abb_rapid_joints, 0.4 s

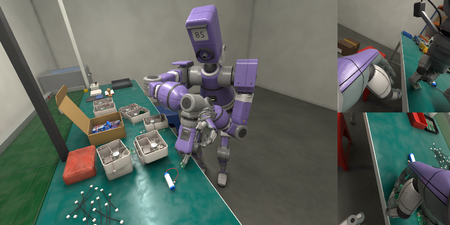R joints 135 11 -94 77 75 -86 66, 609 18 17, -29 -11 -95, 96 -3 -29, 14, tips 17 26 107, 18 66 108, 6 45 65, -10 42 58. L joints 53 1 -44 133 -47 -97 109, 528 42 34, 80 -34 -50, -39 -92 0, 24, tips 15 -22 124, 15 -71 126, 4 -52 123, -10 -40 66. Torso joints 197. Camera 1087 201 479, -79 -42 -45, -42 90 -9
T_ROB_R: MoveAbsJ [135.3,11.0,-94.1,77.3,74.7,-85.8,66.0], vmax, fine, tool0;
T_ROB_R: g_MoveTo 14.2;
T_ROB_R: Set_thumb [17.3,26.2,107.0];
T_ROB_R: Set_index [17.6,65.8,108.1];
T_ROB_R: Set_middle [6.1,44.9,64.9];
T_ROB_R: Set_ring [-10.0,42.2,57.6];
T_ROB_L: MoveAbsJ [52.6,0.8,-43.7,132.8,-47.4,-97.5,108.5], vmax, fine, tool0;
T_ROB_L: g_MoveTo 24.4;
T_ROB_L: Set_thumb [14.9,-22.2,124.3];
T_ROB_L: Set_index [15.3,-71.3,125.8];
T_ROB_L: Set_middle [4.1,-52.0,123.2];
T_ROB_L: Set_ring [-9.9,-40.2,66.3];
Set_torso [197.1];

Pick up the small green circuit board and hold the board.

T_ROB_R: MoveAbsJ [135.3,7.9,-93.8,72.8,76.8,-91.3,77.1], vmax, fine, tool0;
T_ROB_R: g_MoveTo 0.0;
T_ROB_R: Set_thumb [17.1,29.3,104.7];
T_ROB_R: Set_index [18.4,60.4,106.0];
T_ROB_R: Set_middle [6.1,44.9,64.8];
T_ROB_R: Set_ring [-10.0,41.4,58.0];
T_ROB_L: g_MoveTo 24.5;
T_ROB_L: Set_thumb [14.7,-22.1,124.8];
T_ROB_L: Set_index [15.0,-71.2,125.8];
T_ROB_L: Set_middle [4.2,-52.5,123.4];
T_ROB_L: Set_ring [-9.9,-40.0,65.6];
